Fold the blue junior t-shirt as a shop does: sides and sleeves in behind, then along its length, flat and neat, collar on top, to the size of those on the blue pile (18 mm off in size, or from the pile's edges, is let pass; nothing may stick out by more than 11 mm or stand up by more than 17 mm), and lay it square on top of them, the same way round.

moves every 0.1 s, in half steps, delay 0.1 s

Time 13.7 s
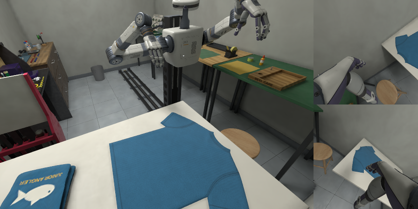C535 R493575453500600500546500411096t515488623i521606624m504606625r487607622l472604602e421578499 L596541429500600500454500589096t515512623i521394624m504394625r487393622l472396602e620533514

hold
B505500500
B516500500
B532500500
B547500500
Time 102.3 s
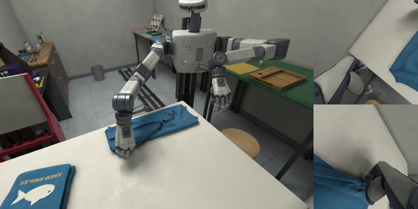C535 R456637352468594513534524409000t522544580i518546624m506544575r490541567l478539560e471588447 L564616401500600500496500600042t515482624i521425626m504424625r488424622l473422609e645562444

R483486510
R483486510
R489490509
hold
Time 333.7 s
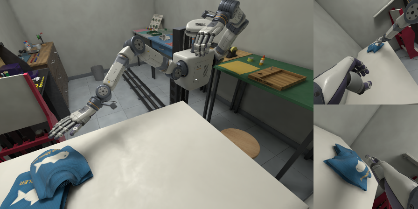C535 R404624362471588463449453428030t556604574i527643597m504654602r482645598l460623585e462556464 L544556422482597482573525563022t515472624i521434625m504435625r487433621l472432609e617541507

R511552499507496496500t500500499
R511552499505496497500t499500500e490518487
R512552500503498498500t499500500e484522493
R511552503
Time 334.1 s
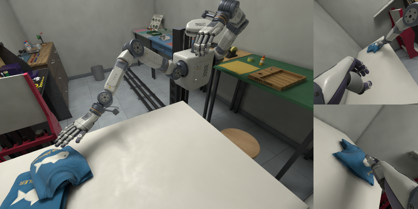C535 R406634362474590466449457425030t557603574i527643597m504654602r482645598l460623585e460560461 L544556422482597482573525563022t515472624i521434625m504435625r487433621l472432609e617541507

R511552503
R510550506
R510548506 L500500500
R511542508
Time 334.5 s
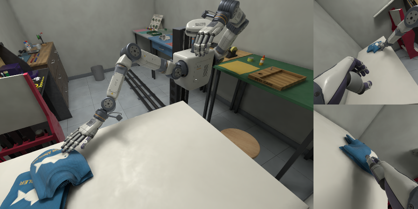C535 R408644362474591466449458425030t556604574i527643597m504654602r482645598l460623585e456565462 L544556422482597482573525563022t515472624i521434625m504435625r487433621l472432609e618541507

R514538508t500501500
R515534510
R515530510
R515524510t497501500
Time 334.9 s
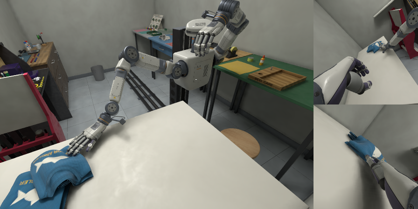C535 R410651364474591466449458425030t557604574i527643597m504654602r482645598l460623585e452570463 L544556422482597482573525563022t515472624i521434625m504435625r487433621l472432609e618541507

R515514510t495502500
R516508512t500500501m500499500
R519504514500498500500t496501500
R522502515t501500500e505486509
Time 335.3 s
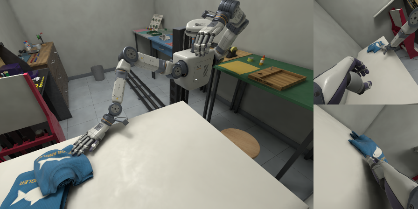C535 R413653366474590466449457425030t555604574i527644596m504654601r482645597l460623585e451571465 L544556422482597482573525563022t515472624i521434625m504435625r487433621l472432609e618541507

R525502516502498499500t501500500m500499501e505484509
R529502516502496499500t501500500i500499501e504484511
R531500519t497501500m500499502
R532500521t499500500i500498501r501500501
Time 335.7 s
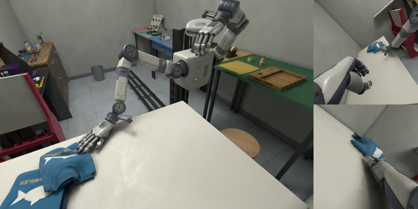C535 R418653369475590466451457424030t556604574i527644596m504654601r482645597l460623585e451569467 L544556422482597482573525563022t515472624i521434625m504435625r487433621l472432609e618541507

R532502521502498499500
R532502521502496499500t502499500m501498502
R531502522r500500499
R532502521500496500500i500499501
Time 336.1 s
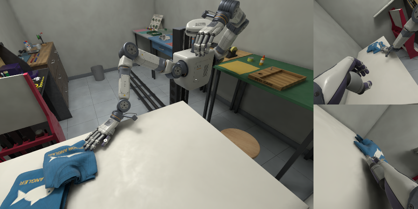C535 R424653373475591466452458423029t555604574i527643597m504653602r483646597l460623585e451566470 L544556422482597482573525563022t515472624i521434625m504435625r487433621l472432609e618541507

R532502521i500500501
R530500520500496500500r500501498
R527500519i500501500r500501498
R525502516i500501499
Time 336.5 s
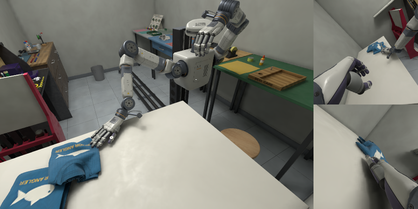C535 R430653377476590465454457422029t555604574i527643598m504653602r483644599l460623585e451565474 L544556422482597482573525563022t515472624i521434625m504435625r487433621l472432609e618541507

R521502513502498499500r499502496
R517500511m500500501r499502495
R511498508r499503496
Rr500502497
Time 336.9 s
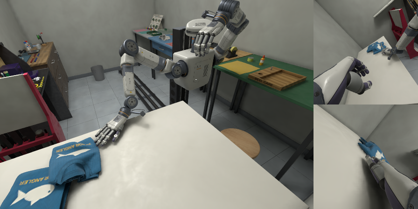C535 R434653380476591465454458422030t555604574i527644597m505653602r482645598l460623585e451564476 L544556422482597482573525563022t515472624i521434625m504435625r487433621l472432609e618541507

R502500499m500499500r500500501
Rm500500499
Rm500500499
Rm500499500r500501499
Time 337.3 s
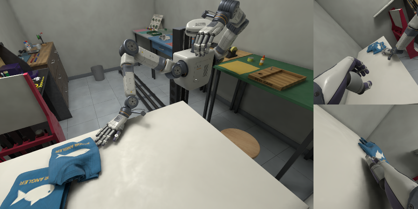C535 R435653380476591465454458422028t555604574i527644597m505651606r482645597l460623585e451564476 L544556422482597482573525563022t515472624i521434625m504435625r487433621l472432609e618541507

Rm500499500
Rm500504495
hold
R500498500m500506492
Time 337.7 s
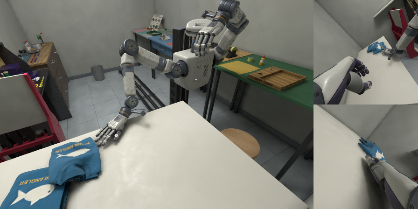C535 R435653380476591465454458422027t555604574i527644597m505648608r482646596l460623585e451564476 L544556422482597482573525563022t515472624i521434625m504435625r487433621l472432609e618541507

R500492500500502500500m500504495e510488497
R502484499500504500500
R502478499500508500500m500499500
R500476496500510500500m500503496
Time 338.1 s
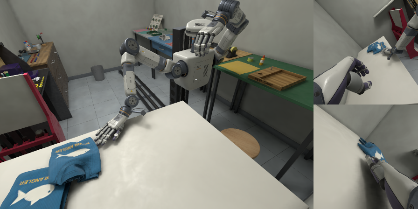C535 R435652379476591465453458422028t555604574i527644597m505650606r482647596l460623585e452562475 L544556422482597482573525563022t515472624i521434625m504435625r487433621l472432609e618541507

R496474493500510500500
R494474490500510500500
R490472487500510500500
R488474482500510500500
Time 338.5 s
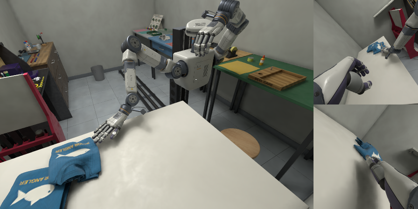C535 R434647378474591467448458426028t555604574i527644597m505650606r482647596l460623585e456558474 L544556422482597482573525563022t515472624i521434625m504435625r487433621l472432609e618541507

R485476477500512500500
R484482475500512500500
R482486471500512500500m500499500
R479492471500512500500m500503496e517500465
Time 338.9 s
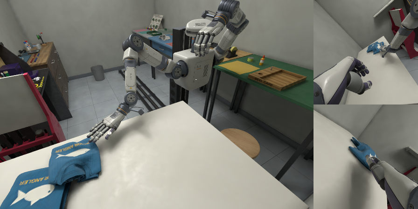C535 R431643374471591469443458430028t555604574i527644597m505650606r482647596l460623585e459556470 L544556422482597482573525563022t515472624i521434625m504435625r487433621l472432609e618541507

R479498471500512500500e515504462
R479504471500514500500
R480512472500512500500
R484520475500510500500
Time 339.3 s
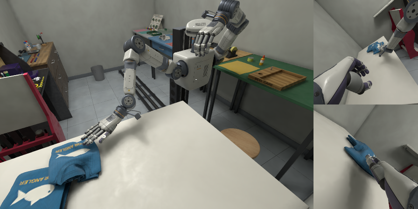C535 R427642369469591472437458435028t555604574i527644597m505650607r482647596l460623585e462556463 L544556422482597482573525563022t515472624i521434625m504435625r487433621l472432609e618541507

R488526479
R491528484
R497530490
R500530496
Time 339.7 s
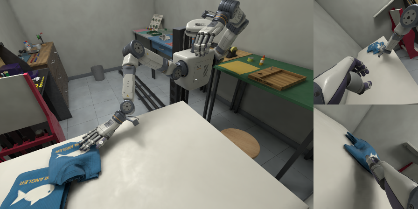C535 R425647365468591473435458437028t555604574i527644597m505650606r482647596l460623585e461561458 L544556422482597482573525563022t515472624i521434625m504435625r487433621l472432609e618541507

R503526498
R503524498
R504522500m500499500
R506518503m500503495e499508494
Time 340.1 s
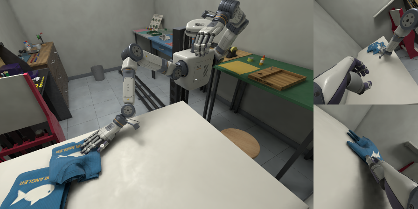C535 R425652364468591473435458437029t555604574i527644596m504651605r482647596l460623585e459565457 L544556422482597482573525563022t515472624i521434625m504435625r487433621l472432609e618541507

R513514507m500500499e503500496
R519510510502498499500i500499501m501500498
R523506512m501501497
R525506516502496499500m501501497
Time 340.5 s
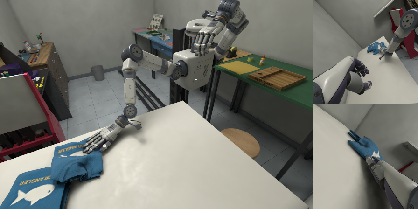C535 R427653365467590472435457437030t555604574i526644596m504652603r482647596l460623585e459566456 L544556422482597482573525563022t515472624i521434625m504435625r487433621l472432609e618541507

R528506517i501499502m501501496
R530506517502496499500m501501495
R533504518502496499500i501498503m501502494
R536504519502494499500i500497503
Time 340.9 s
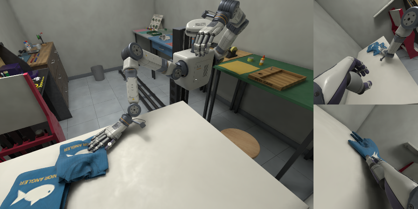C535 R432653368468590471437457436031t555604574i527645595m505654599r482647595l460623585e459564458 L544556422482597482573525563022t515472624i521434625m504435625r487433621l472432609e618541507

R537502521502494499500m500500499
R537504521502494499500m500498504r500499500e507486508
R538504522502494499500m499498505
R538504522m499498505r501498501
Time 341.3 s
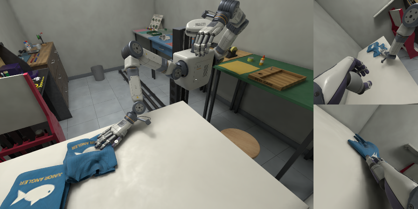C535 R439653372469590470439457434031t555604574i527644596m505655598r482646596l460623585e459562460 L544556422482597482573525563022t515472624i521434625m504435625r487433621l472432609e618541507

R538502522502494499500m500497504r501497503
R537504521i501497503m500498503r501497503
R537504521501494497500r500497503
R536504519
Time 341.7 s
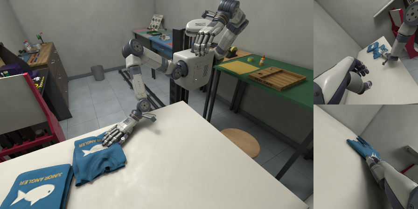C535 R446653376469590469441457432030t555604574i527644596m504654601r483644597l460623585e459561462 L544556422482597482573525563022t515472624i521434625m504435625r487433621l472432609e618541507

R533504518503494498500r500498502e506490503
R530504517r500498503e507490501
R530504517503496498500r500499502e505490502
R528506517502496499500m500499502e502496503
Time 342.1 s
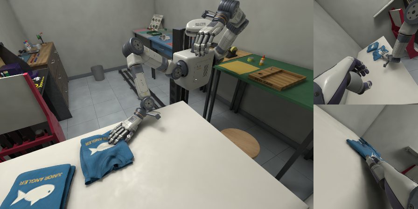C535 R452653379470590469443457430030t555604574i527643597m504654602r482644598l460623585e460559463 L544556422482597482573525563022t515472624i521434625m504435625r487433621l472432609e618541507

R524506514502496499500e502496503
R517506511i500498503r500499501
Rm500499500
R506504503m500500499
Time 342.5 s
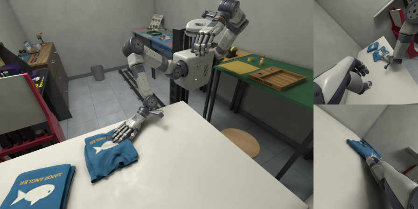C535 R456653381471590468444457429030t555604574i527644596m504654602r482644598l460623585e460559463 L544556422482597482573525563022t515472624i521434625m504435625r487433621l472432609e618541507

hold
Rr501500501
hold
Rm501501498
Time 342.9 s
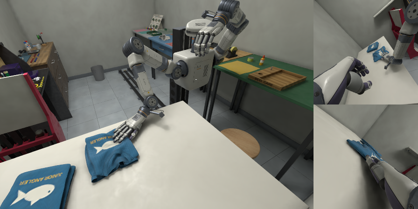C535 R456653381471590468444457429029t555604574i527643597m504653603r482645598l460623585e460558463 L544556422482597482573525563022t515472624i521434625m504435625r487433621l472432609e618541507

Rm501501498r500499501
Rm501501497
Ri501497502m501501497
Rm501502496
Rm501503494
Rm501504493r500499500
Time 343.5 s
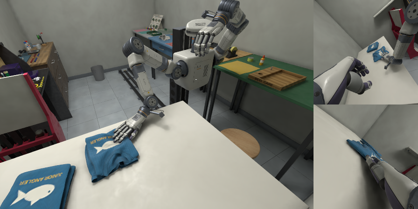C535 R456653381471590468444457429029t555604574i527643597m504653603r482645598l460623585e460558463 L544556422482597482573525563022t515472624i521434625m504435625r487433621l472432609e618541507

Ri500499502m500505491
Rm500505490
R500506500502498499500m500505489
Rm500501498r500500501
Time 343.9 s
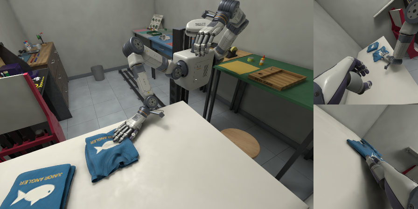C535 R456653381471590468444457429032t555604574i527644596m505659594r482645597l460623585e460559463 L544556422482597482573525563022t515472624i521434625m504435625r487433621l472432609e618541507

R498504501m500496507
Rm500493511
Rm500495507
Rm500498503
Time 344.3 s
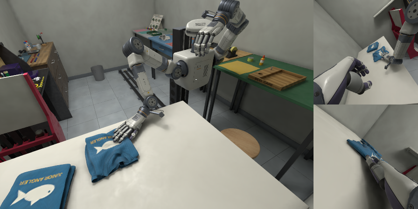C535 R456653381471590468444457429030t555604574i527644597m505655600r482645597l460623585e460559464 L544556422482597482573525563022t515472624i521434625m504435625r487433621l472432609e618541507

Ri501497503m499499502
hold
hold
Ri501498502m500498501
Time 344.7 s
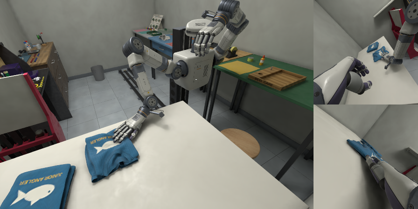C535 R456653381471590468444457429030t555604574i527643597m504654601r482645597l460623585e460559464 L544556422482597482573525563022t515472624i521434625m504435625r487433621l472432609e618541507

Rr501499501
hold
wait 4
Rm499499502r500499500
hold
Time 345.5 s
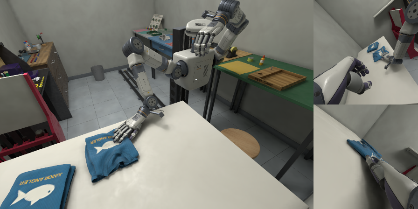C535 R456653381471590468444457429030t555604574i527643597m505653601r483645598l460623585e460559464 L544556422482597482573525563022t515472624i521434625m504435625r487433621l472432609e618541507

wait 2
Rr500499501
Rr500499502
Ri500499502
hold
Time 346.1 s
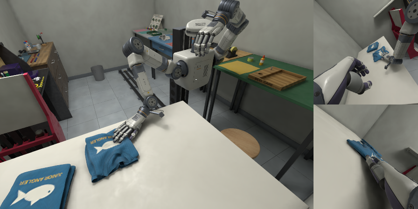C535 R456653381471590468444457429030t555604574i527643597m504654602r483644597l460623585e460559464 L544556422482597482573525563022t515472624i521434625m504435625r487433621l472432609e618541507

hold
hold
R504506507503496498500i500498502m500498502r500500501
R507506512503494498500
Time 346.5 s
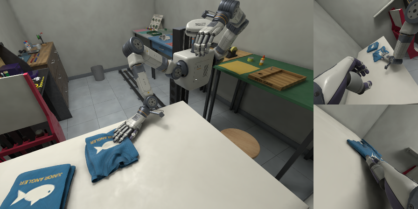C535 R456653381471590467445457429030t555604574i527644597m504654602r482644598l460623585e460559464 L544556422482597482573525563022t515472624i521434625m504435625r487433621l472432609e618541507

R507504517502490499500
R505504518502488499500r500499501
R504504520502486499500i501497503
R505504522502484499500
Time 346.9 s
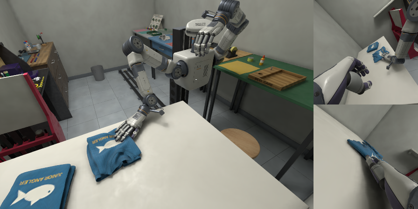C535 R457653384473590466449457426030t555604574i526644597m504653602r482644598l460623585e459558466 L544556422482597482573525563022t515472624i521434625m504435625r487433621l472432609e618541507

R504504523502482499500m501498502r500499500
R503506526503480498500
R498506526503478498500r500499499
R499506528503478498500m500499501r500499499
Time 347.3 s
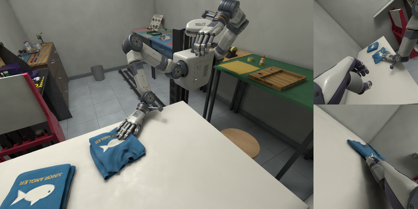C535 R458653388477590463458457420029t555604574i527643597m504653602r482643600l460623585e458556472 L544556422482597482573525563022t515472624i521434625m504435625r487433621l472432609e618541507

R497506527502474499500r500500498e488498544
R497506527503472498500r500500497
R492506527503470498500i500499502r500504491
R491504525503470498500m500500501r500504492
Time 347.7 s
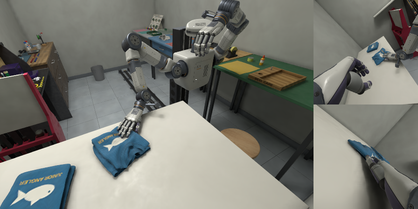C535 R458653392483590460472457414029t555604574i527643597m504653602r482644599l460623585e456556480 L544556422482597482573525563022t515472624i521434625m504435625r487433621l472432609e618541507

R489504525502468499500i500498502r500504493
R488504523502466499500r500503497
R485504522502464499500m501498502r500502500
R484502520502464499500m501499501r500497506
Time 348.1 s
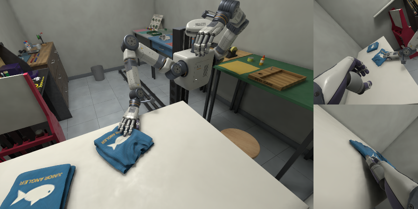C535 R456653396492590458490457410030t555604574i527644596m504654602r482648591l460623585e450561493 L544556422482597482573525563022t515472624i521434625m504435625r487433621l472432609e618541507

R483502519502464499500m501499501r500495508
R484502516502464499500m501498501r500496505
R484504511503462501500
R483504510503462501500i501497503r500499501e473662567
